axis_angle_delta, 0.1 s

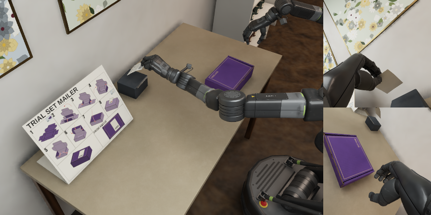R 530 -147 180, 0 0 -100, 74 67 0, 40, tips 15 19 124, 21 74 125, 4 74 125, -13 75 122, -28 77 109. L 790 387 194, 86 22 -47, -45 -12 -88, 0, tips 15 -43 123, 22 -53 125, 6 -51 125, -10 -43 56, -22 -42 50. Base. Camera -47 1148 1089, 48 -50 -73, -72 -69 0

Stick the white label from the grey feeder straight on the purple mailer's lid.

right position: 0.0 0.0 0.0; gripper: 4.0; thumb: 0.0 0.0 0.0; index: 0.0 0.0 0.0; middle: 0.0 0.0 0.0; ring: 0.0 0.0 0.0; little: 0.0 0.0 0.0
left position: 0.1 0.0 -0.1; rotation: -0.02 -0.89 -0.45 0.1; gripper: 0.0; thumb: 0.4 -2.6 -1.3; index: -0.1 1.3 -0.6; middle: -0.2 1.7 -1.0; ring: 0.0 0.0 0.0; little: 0.0 0.0 0.0
base: 0.0 0.0 0.0
